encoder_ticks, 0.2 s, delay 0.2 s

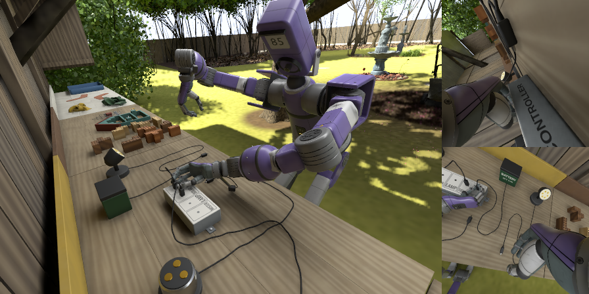R joints 147 65 -85 106 103 -112 62, 415 -284 240, -54 14 -83, 78 -28 -56, 23, tips 15 27 124, 21 66 125, 4 66 125, -12 67 122. L joints 118 19 -116 95 -28 -45 37, 645 -86 62, 99 -1 -15, 1 100 0, 8, tips 13 -38 123, 20 -61 125, 2 -61 126, -12 -57 121. Torso joints 317. Base. Camera 870 519 513, -52 -73 -45, -79 60 -7
3716,2789,1078,3258,3223,770,2749,23,15,27,124,21,66,125,4,66,125,-12,67,122,3389,2260,730,3133,1733,1541,2467,8,13,-38,123,20,-61,125,2,-61,126,-12,-57,121,317,0,0,2048

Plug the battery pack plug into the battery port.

3704,2810,1101,3306,3123,868,2704,23,15,27,124,21,65,126,4,66,125,-12,66,122,3396,2261,728,3137,1757,1546,2458,0,18,-58,113,20,-47,119,4,-53,122,-12,-58,120,317,0,0,2048
